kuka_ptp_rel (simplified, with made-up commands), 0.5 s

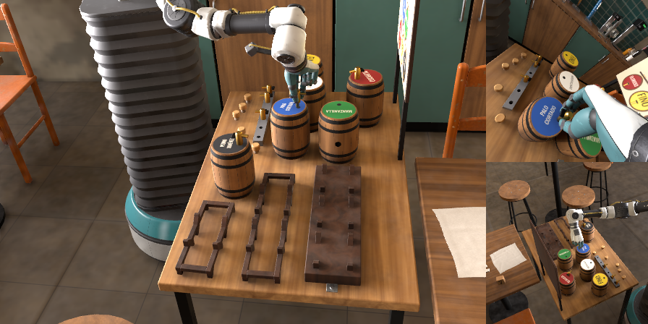R joints 34 52 52 77 -98 -88, 416 -558 187, -1 -1 -100, 44 90 -1, 8, tips 15 35 124, 23 58 126, 6 58 125, -10 43 56, -22 42 51. Torso joints 427. Base. Camera 235 -1785 918, 1 80 -60, 99 -8 -10

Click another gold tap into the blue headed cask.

PTP_REL {A1 1.07, A2 -1.09, A3 -2.34, A4 -1.59, A5 0.44, A6 -1.62}
GRIP(0.0)
